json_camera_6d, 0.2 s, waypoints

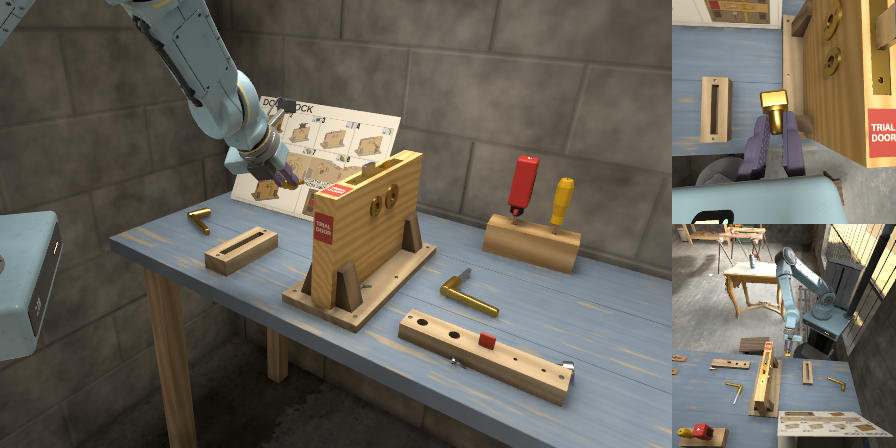R -81 -79 795, 41 48 78, 90 -5 -44, 16. Base. Camera 486, 5 -91 -42
{"arm": {"position": [-0.081, -0.079, 0.795], "rotation": [0.174, -0.876, 0.450, 0.897, -0.047, -0.440], "gripper": 0.016}, "base": [0.000, 0.000, 0.000]}

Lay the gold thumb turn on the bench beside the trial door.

{"arm": {"position": [-0.096, -0.046, 0.833], "rotation": [0.094, -0.888, 0.450, 0.932, -0.081, -0.354], "gripper": 0.000}, "base": [0.000, 0.000, 0.000]}
